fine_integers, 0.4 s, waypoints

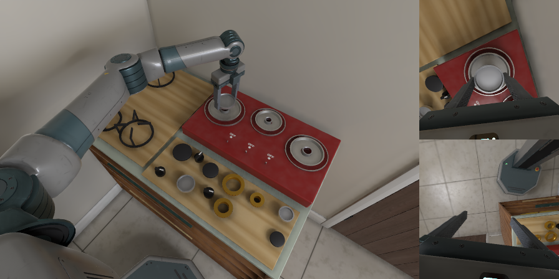R 361 -356 296, -1 0 -100, 0 100 0, 128. L 733 406 129, -1 0 -100, 100 0 -1, 83. Base. Camera 256 -64 827, 36 43 -83, 77 -64 0
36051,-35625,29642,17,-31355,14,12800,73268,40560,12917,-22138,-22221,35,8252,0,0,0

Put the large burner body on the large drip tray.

36050,-35637,29640,16,-31355,-3,12800,73351,40461,10655,-21973,-22046,-62,7026,3,0,4
